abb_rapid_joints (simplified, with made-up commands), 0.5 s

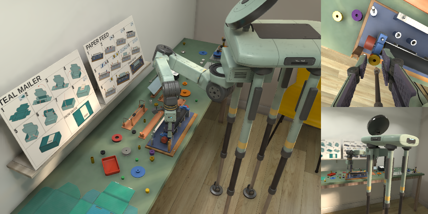R joints 40 101 -74 140 -71 91 102, 477 161 890, 0 1 -100, -1 -100 -1, 29. Torso joints 620. Base. Camera 499 1197 1826, 2 -80 -61, -100 -2 0
MoveAbsJ [39.8,100.6,-74.3,140.0,-71.4,91.4,102.3], v10, fine, tool0;
g_MoveTo 28.9;
Set_torso [620.0];
Set_base [0.0,0.0,0.0];

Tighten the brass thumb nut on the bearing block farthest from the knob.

MoveAbsJ [38.3,95.2,-72.7,140.1,-73.5,96.6,45.0], v50, fine, tool0;
Set_base [0.0,-0.1,0.0];
